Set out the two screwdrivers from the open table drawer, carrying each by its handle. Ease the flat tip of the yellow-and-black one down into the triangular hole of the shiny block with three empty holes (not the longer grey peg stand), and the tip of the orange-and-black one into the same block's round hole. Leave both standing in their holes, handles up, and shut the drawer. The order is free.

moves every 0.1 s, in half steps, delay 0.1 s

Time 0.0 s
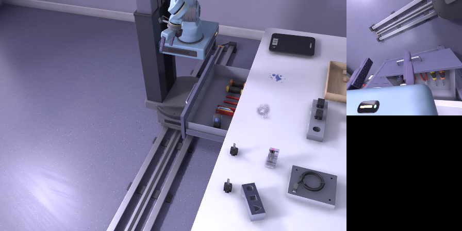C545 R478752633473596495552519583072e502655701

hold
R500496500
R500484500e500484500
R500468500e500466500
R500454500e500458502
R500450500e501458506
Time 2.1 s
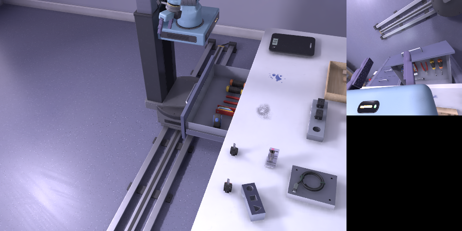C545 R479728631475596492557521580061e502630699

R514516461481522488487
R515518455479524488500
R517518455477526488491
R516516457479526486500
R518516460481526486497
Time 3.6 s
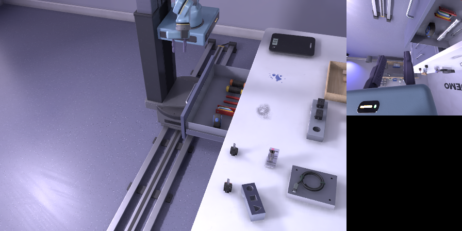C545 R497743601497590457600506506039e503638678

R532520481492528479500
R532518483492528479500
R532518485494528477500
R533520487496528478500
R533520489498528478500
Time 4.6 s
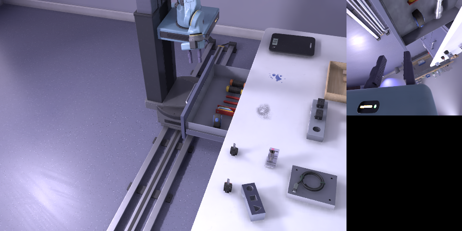C545 R516754594510587451582465455039e502644667

R532520499506526477500
R534518499506526477500
R534518501506526477500
R534520503508524477500
R536520504511524475500
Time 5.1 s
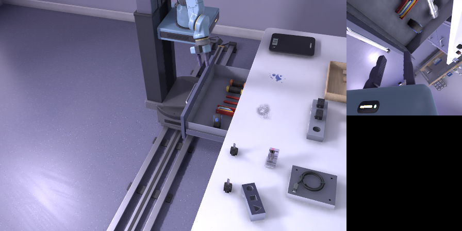C545 R525759595518587453559453434039e500648662

R534520503511524475500
R532518503510524477500
R532518503513522475500
R534518505515522475500
R532518505514522477500
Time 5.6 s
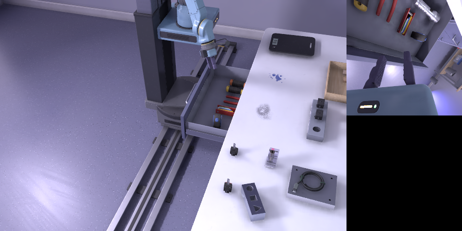C545 R533764595527587458533450420039e495653657

R534518503514522477500
R532516503517520476500
R532518503517520476500
R532516503516520478500
R532516501518520478500
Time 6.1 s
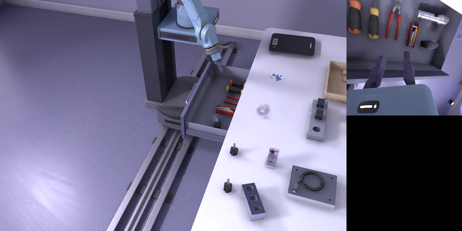C545 R544769597539585465502461408039e489661649

R534516501521518476500
R532516503523518476500
R532516501522518478500
R534516501520516478500
R532518501522516478500
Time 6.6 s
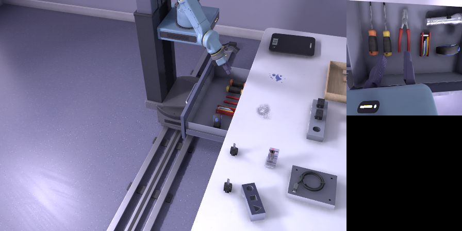C545 R552773597551582473481480404039e488667644

R528530501522516478500
R530546501518514480500
R516552500511510487500
R508548503
R502528500
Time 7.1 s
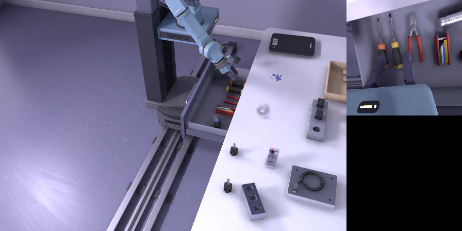C545 R558784597561577479468500405039e481682636

R498508498
R500500500
hold
R502502502
R510516505
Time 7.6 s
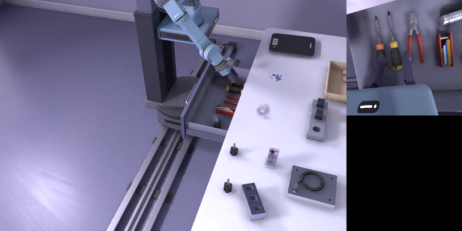C545 R559786597561577479468500405039e479688634

R517532510
R527548513
R532560517
R531564515
R523556510
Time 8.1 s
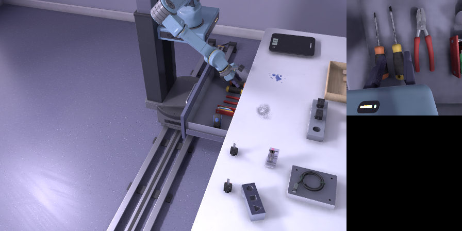C545 R565799600561577479468500405039e475704629

R515550508
R508542501
R504536498
R504532500502500500491
R502520504
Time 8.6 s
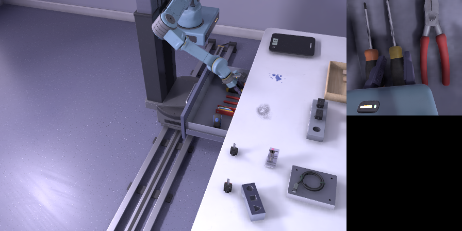C545 R568811601561577479468500405039e474721626

R501506506
R502500504
hold
hold
R500500500500500500470
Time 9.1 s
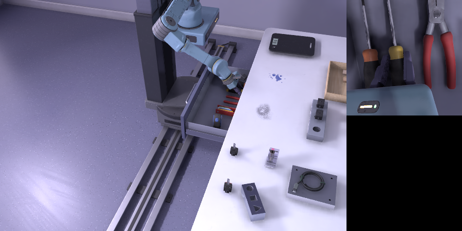C545 R569812602561577480468500405030e475723626

hold
hold
hold
hold
hold
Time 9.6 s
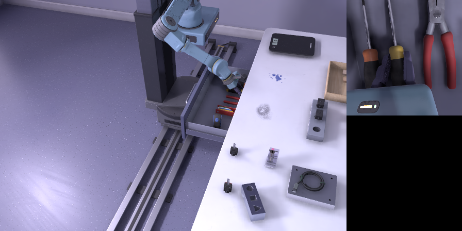C545 R569812602561577480468500405027e475723626

hold
hold
R498480500
R492458503
R475436509
R456424516
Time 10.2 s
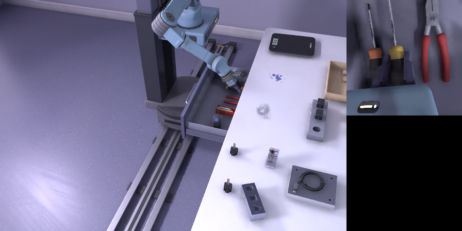C545 R567806603561577480468500405027e474718626

R446418521500500502500
R446420521502500504500
R450430519503500508500e506382543
R456442518505500513500e538378542
R458446516505500513500e572366548
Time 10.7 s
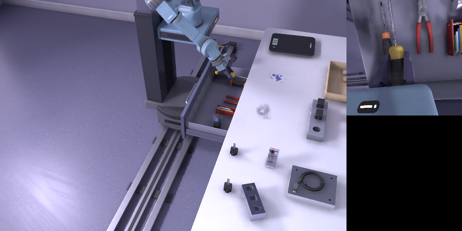C545 R552784608556581481468500405027e471684638

R460442514503500512500e595366558
R460440514503500510500e592384564
R467430509503500508500e575402568
R477414508502500502500e553414574
R485402505499500494500e532426578
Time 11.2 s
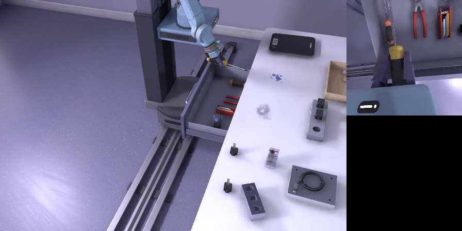C545 R543765612550585483468500405027e491654656

R494398501497500490500e516438578
R500398498495500487500e509450573
R500398498495500487500
R498408500495500487500
R500430498497500490500
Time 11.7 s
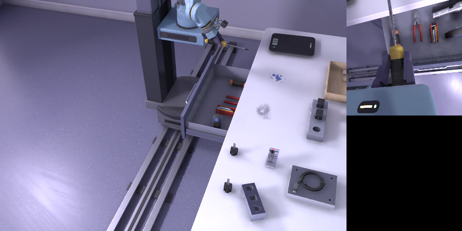C545 R542740612557579480467500405027e495641673

R500452498499500494500
R500480500
R500496500
hold
hold
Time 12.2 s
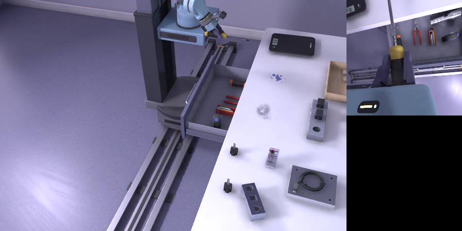C545 R542732612560577479468500405027e496637681

hold
B500496500
B500491500
B500486500
B500481500
B500476500
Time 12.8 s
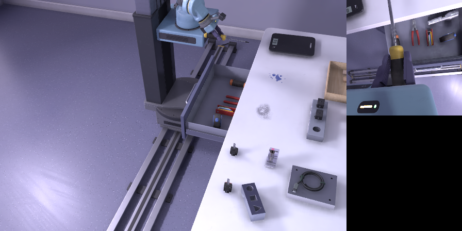C545 R540732608560577479468500405027e494637677

B500471500
B500467500
B500462500
B500458500
B500454500
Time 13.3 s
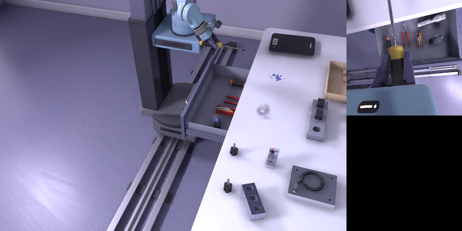C545 R533732589560577479468500405027e487637657

B500450500
B500446499
B500444499
B500441500
B500438500
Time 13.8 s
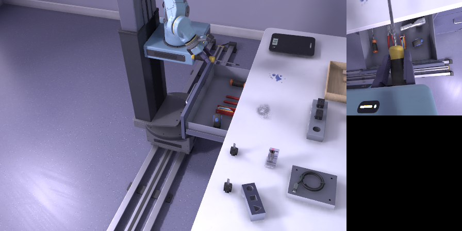C545 R522732561560577479467500405027e476637629

B500435500
B500433500
B500432500
B501431500
B501429500
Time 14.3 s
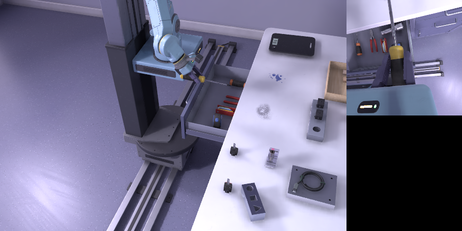C545 R510732530560577479467500405027e466637602

B499429500
B500428500
B501428499
B500429499
R498498502498500498500 B500429500
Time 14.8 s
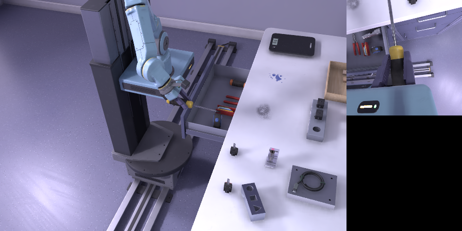C545 R494732489560577479467500406027e449637558

B500431500
B500432500
B500435500
B500437500
B501440500
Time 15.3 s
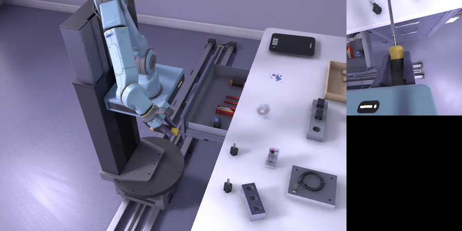C545 R483732458561576479467500405027e438637530

B501443500
B500446500
B500449500
B500453500
B500457499
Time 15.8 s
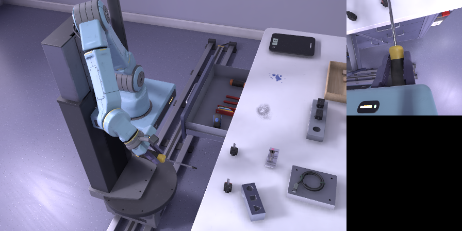C545 R471732427561576479467500405027e425637496

B500461499
B500465500
B500471500
B500476500
B500480500
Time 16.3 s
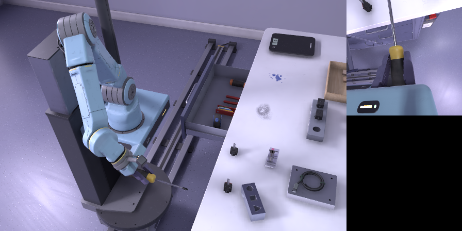C545 R464732411561576479467500406027e418637479

B500484500
B500489500
hold
hold
hold
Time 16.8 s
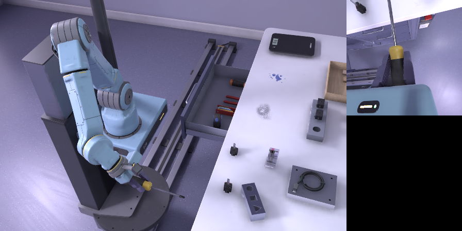C545 R463732406561576479467500406027e417637475

hold
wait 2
E509500
E533498
E566496
E598495
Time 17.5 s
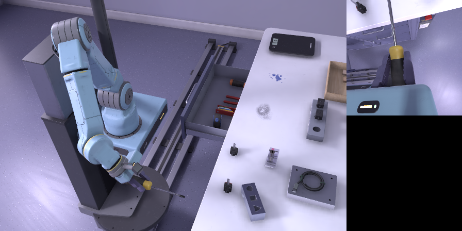C545 R463732406561576479467500406027e417637475

E623494
E634493
E631493
E613494
E584495
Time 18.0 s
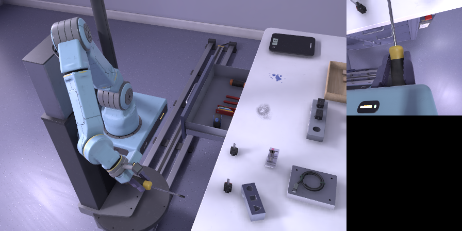C545 R463732406561576479467500406027e417637475

hold
hold
hold
hold
hold
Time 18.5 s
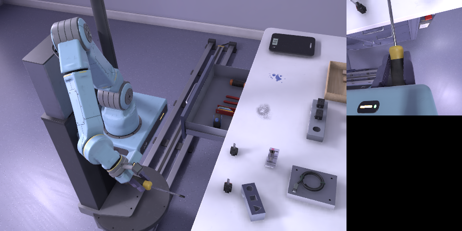C545 R463732406561576479467500406027e417637475

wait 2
R506492499496496505500
R515484498490490508500
R524476498484484513500
R529472495480478518500
R532470496479476521500
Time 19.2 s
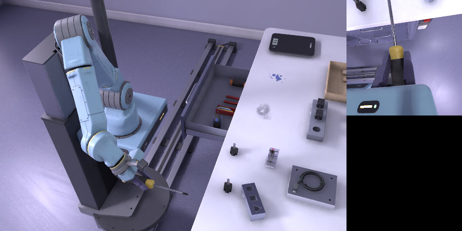C545 R466728406557579477476489403027e421636478

R532468496481478520500
R532468496479478521500
R534468495478476519500
R534468495478476519500
R532472496481476520500
